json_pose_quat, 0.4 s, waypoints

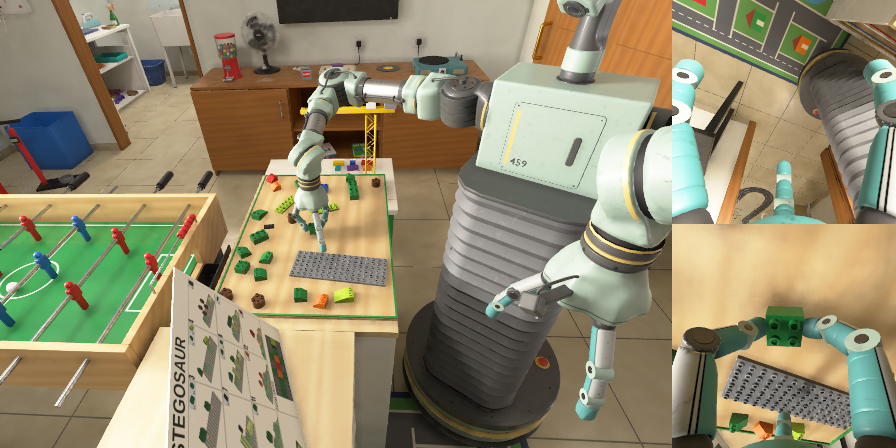R 315 -490 45, 0 0 -100, -41 91 0, 92, tips 0 -24 146, 21 13 146, -98 56 127. L 530 137 305, 0 0 -100, 0 -100 0, 142, tips 0 82 147, 71 -41 147, -71 -41 147. Base. Camera 894 92 708, -59 -51 -62, -62 78 -5
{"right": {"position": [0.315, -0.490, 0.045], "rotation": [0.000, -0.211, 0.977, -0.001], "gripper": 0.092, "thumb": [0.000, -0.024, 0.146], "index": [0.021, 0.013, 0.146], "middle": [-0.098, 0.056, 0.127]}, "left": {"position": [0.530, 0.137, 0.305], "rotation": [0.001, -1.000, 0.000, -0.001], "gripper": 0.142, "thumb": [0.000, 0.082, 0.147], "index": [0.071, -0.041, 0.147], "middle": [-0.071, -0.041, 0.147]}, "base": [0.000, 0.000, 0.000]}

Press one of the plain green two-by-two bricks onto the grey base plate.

{"right": {"position": [0.314, -0.490, 0.066], "rotation": [-0.001, -0.211, 0.978, -0.001], "gripper": 0.077, "thumb": [0.000, -0.018, 0.145], "index": [0.015, 0.006, 0.144]}}
